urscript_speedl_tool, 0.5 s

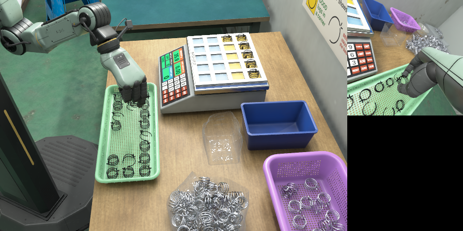R -141 707 773, 0 100 -1, 63 -1 -78, 14, tips 19 32 149, 21 77 150, 8 53 78, -13 50 70. Base. Camera 822, -3 71 70, 100 4 0

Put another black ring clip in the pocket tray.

speedl(in_tool([0.213, 0.002, -0.105, -0.01, 0.00, -0.11]), a=5)
rq_move(255)
set_thumb([0.000, 0.000, 0.000])
set_index([0.000, 0.000, 0.000])
set_middle([0.000, 0.000, 0.000])
set_ring([0.000, 0.002, -0.001])
set_base([0.000, 0.000, 0.000])
